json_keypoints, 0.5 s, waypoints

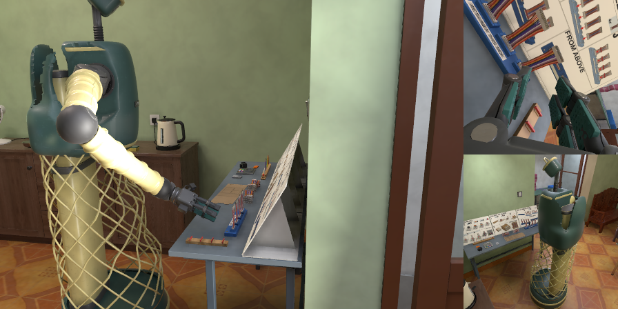R 587 -402 94, 91 -13 -40, 19 -73 66, 39. Base. Camera 745 -1822 675, -5 97 -24, 100 5 -2
{"arm": {"points": [478.4, -386.5, 142.1, 581.5, -380.2, 74.3, 592.8, -423.5, 113.2]}, "base": [0.0, 0.0, 0.000]}

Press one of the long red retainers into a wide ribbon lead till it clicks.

{"arm": {"points": [470.0, -405.2, 174.6, 542.1, -408.2, 74.3, 578.3, -424.4, 118.3]}}
